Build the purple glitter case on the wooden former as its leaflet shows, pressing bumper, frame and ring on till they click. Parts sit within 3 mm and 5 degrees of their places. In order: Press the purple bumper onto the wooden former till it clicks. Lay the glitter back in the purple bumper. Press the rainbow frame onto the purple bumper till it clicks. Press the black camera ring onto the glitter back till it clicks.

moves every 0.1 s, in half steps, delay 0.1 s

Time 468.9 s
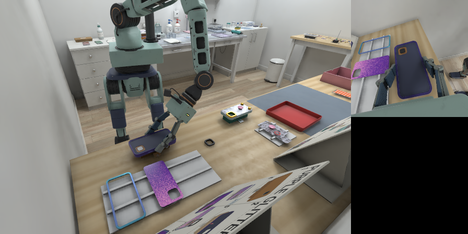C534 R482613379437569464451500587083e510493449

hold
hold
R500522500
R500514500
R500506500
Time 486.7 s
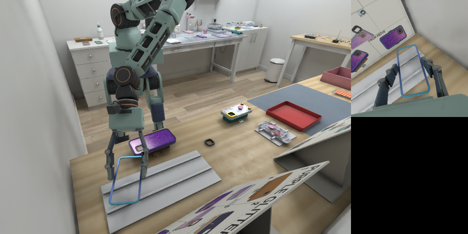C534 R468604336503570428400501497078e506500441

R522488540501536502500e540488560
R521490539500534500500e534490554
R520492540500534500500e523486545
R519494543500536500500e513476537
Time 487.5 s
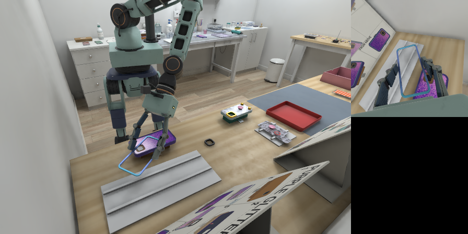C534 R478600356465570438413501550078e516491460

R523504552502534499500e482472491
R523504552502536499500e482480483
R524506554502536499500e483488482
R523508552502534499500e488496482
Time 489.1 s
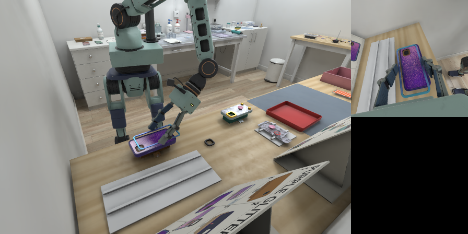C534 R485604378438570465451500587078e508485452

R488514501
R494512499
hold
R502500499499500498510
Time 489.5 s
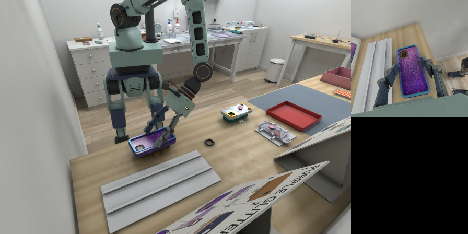C534 R482607378438571465451500587078e508487450

R503500501501500497509
hold
hold
R500498500
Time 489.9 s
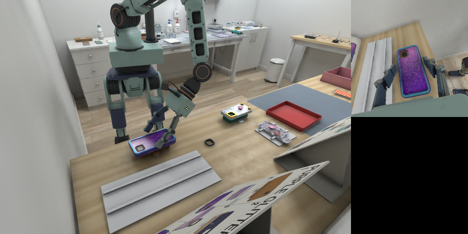C534 R482607378439571465451501587088e507486450

R500488500
R500480500
R500486500
R500494500501500502479
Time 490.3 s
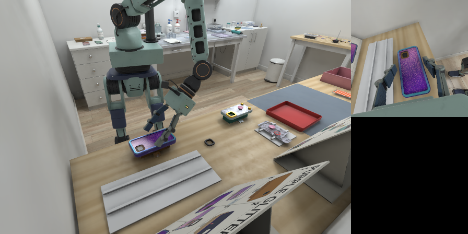C534 R482605378439571465451501587087e507484451

R500500500
R500504500
R498506501
R500508500
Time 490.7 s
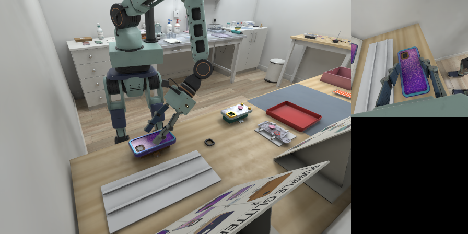C534 R482604378439571465451500587066e507484450

R500508500
R500508500
R500510500
R500510500
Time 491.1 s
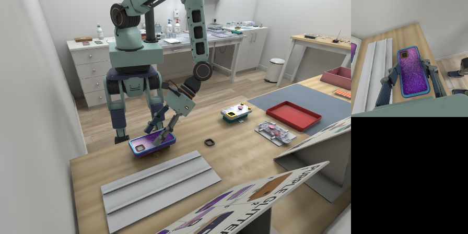C534 R482606378439571465451500587066e507486450

R500514500
R500518500
R500520500
R500524500
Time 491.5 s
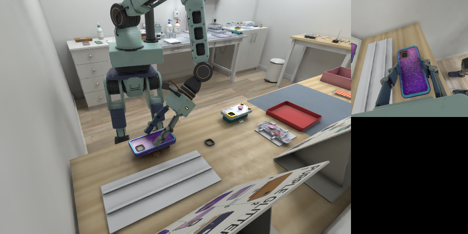C534 R482606378438570465451500587067e508486450

R500528500
R500530500
hold
hold
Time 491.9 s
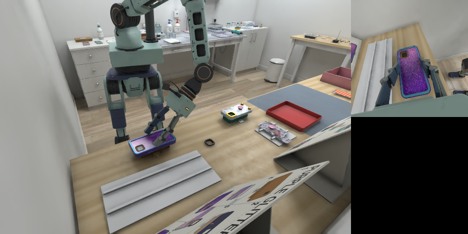C534 R482607378438570465451500587067e508488450

R500522500
R500514500
R500508500
R500498500501498497500
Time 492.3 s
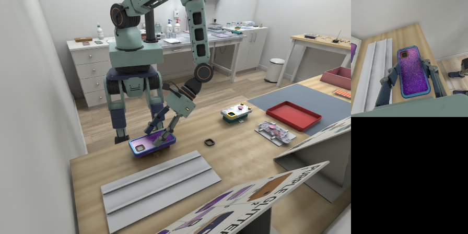C534 R482606378438570465451500587067e508487450

R502488499501492497500
R504474499499486498500
R507460503500478500500
R509454503500472500500
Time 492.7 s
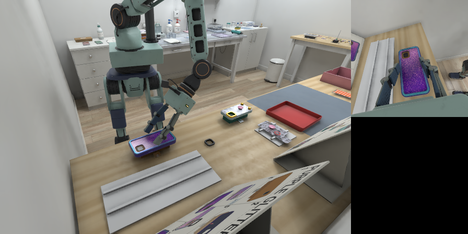C534 R482604378441571461446501584066e507483452

R508470502500480500500
hold
hold
hold
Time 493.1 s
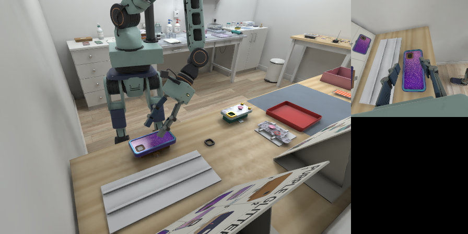C534 R484597379447571454435501576066e506476458

R519494504500484500500
R542490508500470500500
R549486513500466500500
R549488513500464500497
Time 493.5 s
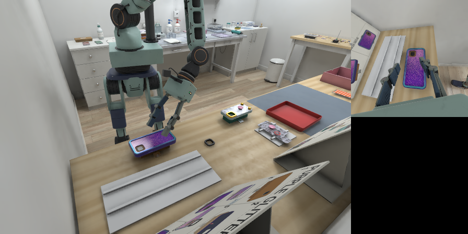C534 R488596380453571448427501568066e507474462

R552496513501464502500
R559502516501464502500
R560504518500464500500
R558502519500464500500
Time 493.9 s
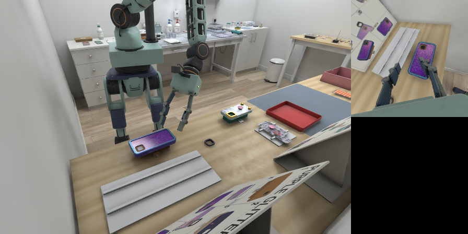C534 R500595383468571438411500545063e510472471

R557502524500464500500
R557502527500464500497e528516570
R553504532500464500500e504494531
R548506535500466500500e464462464
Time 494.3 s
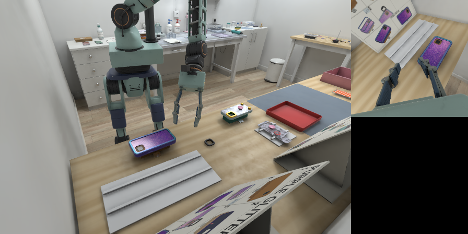C534 R513596388487571431402500519061e516474485

R551508529502466499500e441452419
R552508523502464499500e439462409
R549512515502462499500e446480413
R543516507501462497497e454496417
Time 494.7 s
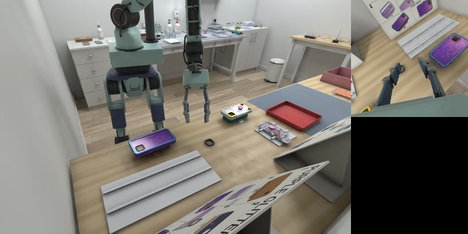C534 R523597394504572430400499493060e507467473

R535524495502464499500e459510417
R530530487502466499500e461518417
R522530483502468499500e462524422
R514528481502474499500e460524430
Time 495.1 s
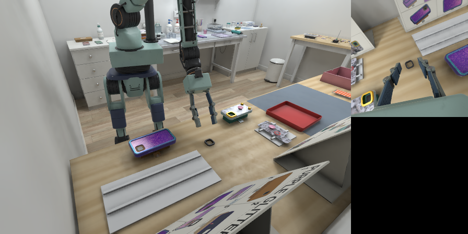C534 R532602394523572435406499466057e498468456

R509522482501480497500e467522443
R507516486499486498500e474518457
Re483510475
R501502497500498500500
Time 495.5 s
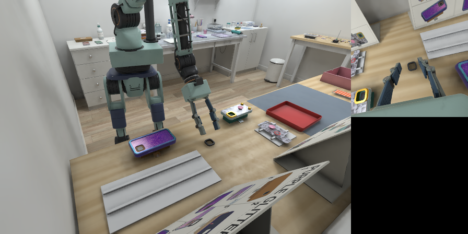C534 R534607391533572439412500453057e492473444

hold
hold
R500518493e495518482
R501536487500502500500e490534463
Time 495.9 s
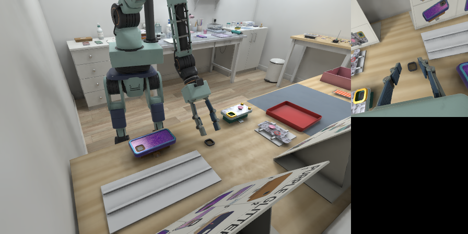C534 R535607390534572439413500451057e491473443

R501542487e489542459
R502540492e486538461
R501530497e487532470
R499520498e488522479
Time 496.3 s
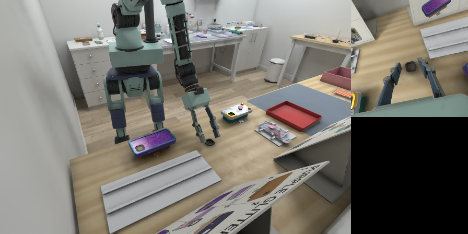C534 R535616388533572439412500452057e489482435

R500510500
hold
hold
R499498503
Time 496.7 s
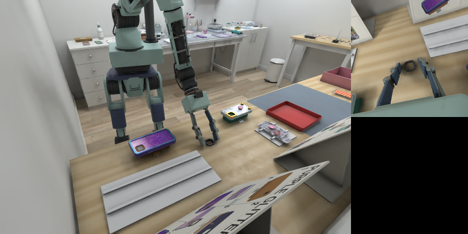C534 R535618388534572439412500452057e487485432

R499494503e487494494
R500494500e482498488
Re485502488
hold
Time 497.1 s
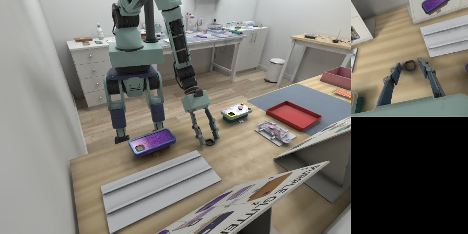C534 R535617388533572439413500452057e485484431

hold
hold
R500500500500500500469
hold
hold
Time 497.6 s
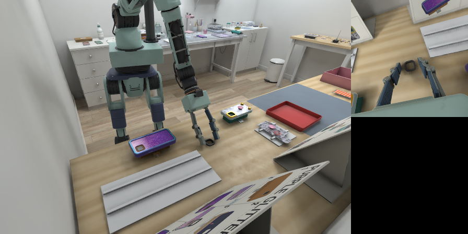C534 R535617388533572439413500452057e484484430

hold
hold
hold
hold
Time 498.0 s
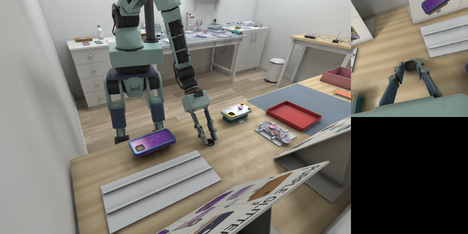C534 R535617388533572439412500452035e484484430

hold
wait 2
R500490500502508499500
R497478502502516499500e498484508
R493468504500524500500e498480511
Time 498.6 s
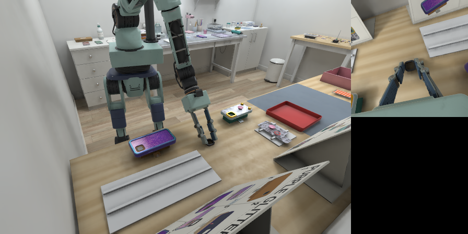C534 R535617388532572439411500454035e485484431

R487464502500530500500
R477464498500534500500
R469468497500536500500
R462474490500536500500
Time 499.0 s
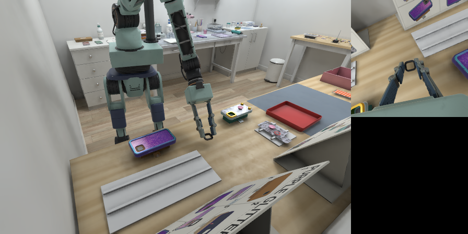C534 R532609388519572433404501473035e485478435

R456480484500536500500
R452484482500536500500
R453484484497536499500
R457486486497536499500
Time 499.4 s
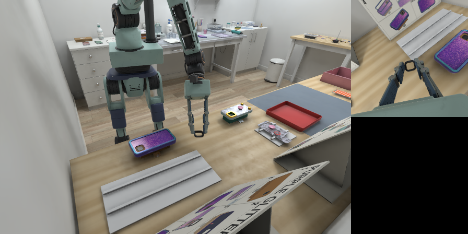C534 R522604386501572431400502501035e485475437

R457488486500536500500
R457490486500536500500
R454492485500538500500
R452496486500538500500
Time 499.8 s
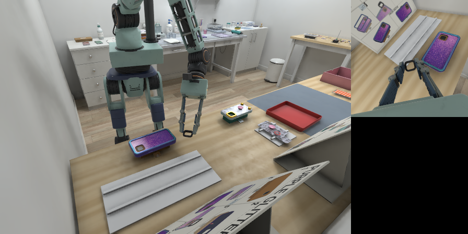C534 R512601382482572432404503528035e485474437

R449498486500536500500e499504496
R447500485500536500500e499506496
R448502487499536498500
R444504485499536498500
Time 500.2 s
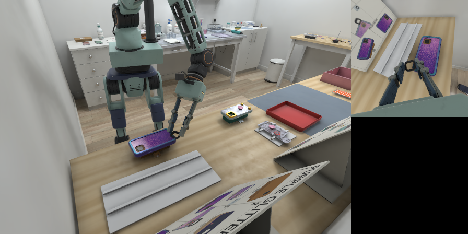C534 R502600379465572440416503554035e484476436

R444506485500536500500
R445506486500536500500
R448508487500532500500
R454508490500528500500
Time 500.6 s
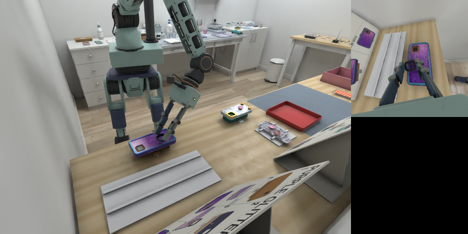C534 R489602376450572452434504575035e481479432

R464506490500524500500
R476504492500518500500
R482504495500512500500
hold
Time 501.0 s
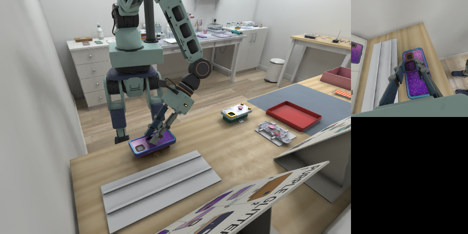C534 R481603374442572462449504586035e479482429

R498500501
hold
hold
R483502490
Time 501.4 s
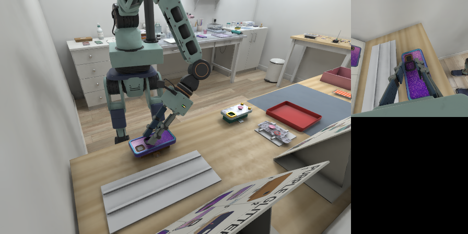C534 R480603374441572463451504587035e479483428

R467504479
R461508478499498498500
R468508481
R482510488
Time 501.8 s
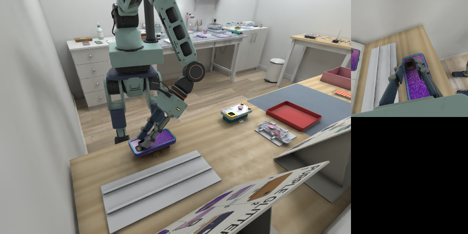C534 R474604371442572463450504587035e476482427

R494512494
hold
R501502502500500500511
hold
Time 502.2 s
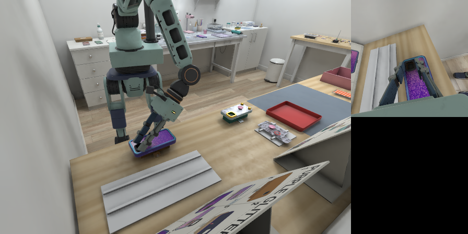C534 R472606369442572462450505586035e475484426

hold
hold
hold
hold
R499490498504500502500
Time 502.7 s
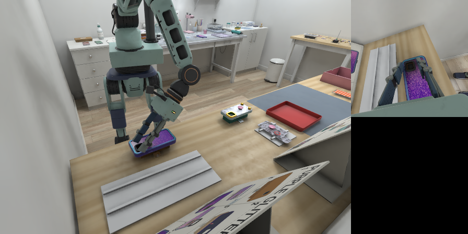C534 R472606369442572462450505586046e475484426

R498480497508500504500
R497484495
R499494498501500502471
R500500500
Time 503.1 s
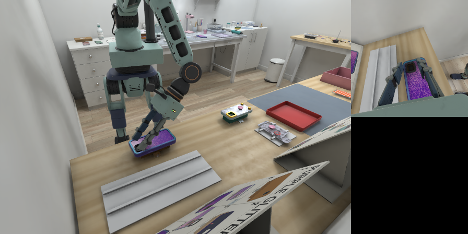C534 R472604369440572465450501587046e474483426

R500504500
R500506500
R502508499
R500508500
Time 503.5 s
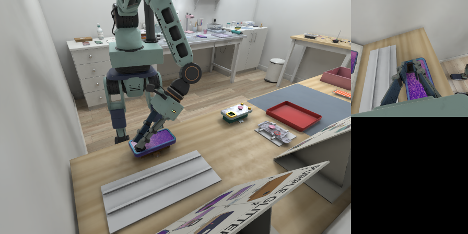C534 R472604369440572465450501587017e474483426

R500508500
R500510500
R500510500
R500514500
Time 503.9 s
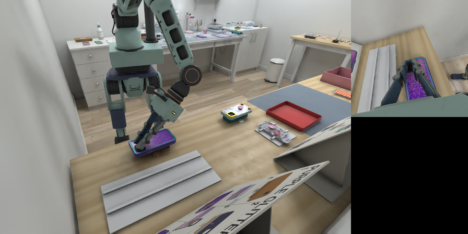C534 R472606369440572465450501587017e475485425

R500518500502500499500
hold
hold
hold
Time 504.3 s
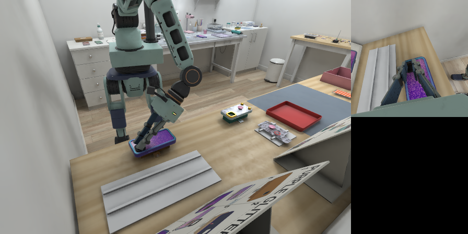C534 R472606369440571464450501587017e475485425

R500512500
R500508500
R500504500
R500498500
R501482502
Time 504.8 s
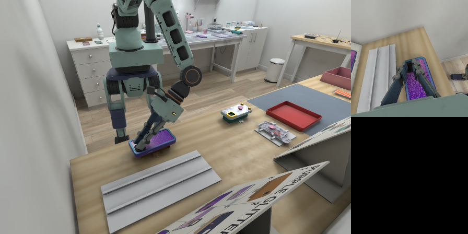C534 R472606369440572465450500587017e475485425

R502464503500500500531
R512444507
R522432512500500500540
R532428519500500500540
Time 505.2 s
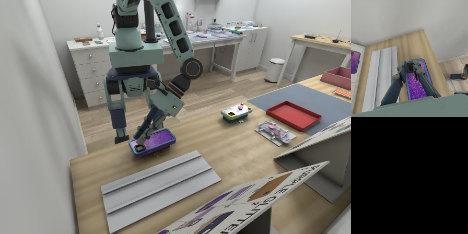C534 R473599369440572465450501586024e474479428

R537432523500500500540
R535444520500502500540
R530454516501502502540
R519466511501500502540
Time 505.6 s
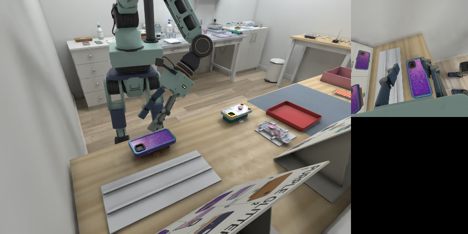C534 R480584374441572464450501586078e474470434

R514476507500500500540
R506488506500500500532
R503496501
hold
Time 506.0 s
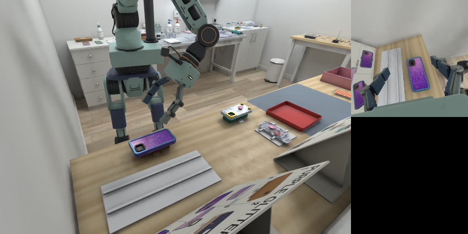C534 R484578376440572465450501586134e474467437

hold
hold
hold
hold
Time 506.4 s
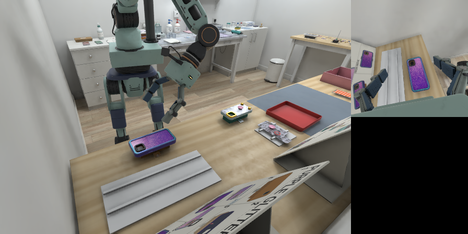C534 R484578376440572465450501586138e474468437

hold
hold
hold
hold
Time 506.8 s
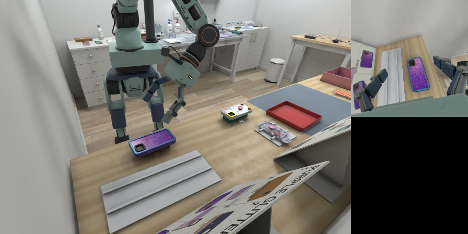C534 R484578376440572465450501586138e474468437

done
